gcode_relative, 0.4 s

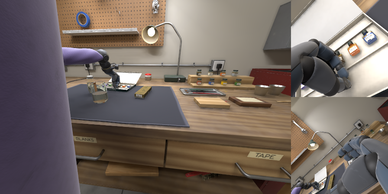R 450 -116 330, -28 96 -8, 96 27 -3, 83, tips 17 -11 104, 26 92 107, 7 92 107. L 464 706 23, -7 -5 -100, -75 -66 8, 0, tips 17 -26 107, 26 -34 96, 7 -34 96. Head 52 21. Camera 219 73 199, 58 73 -37, 78 -62 0

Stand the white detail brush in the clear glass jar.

T1 G91 G1 X0.1 Y0.4 Z0.0
T2 G91 G1 X-0.1 Y0.0 Z0.0 A0.0 B0.0 C0.0 S14.2
T2 M100 (thumb) -0.9 12.9 -2.2
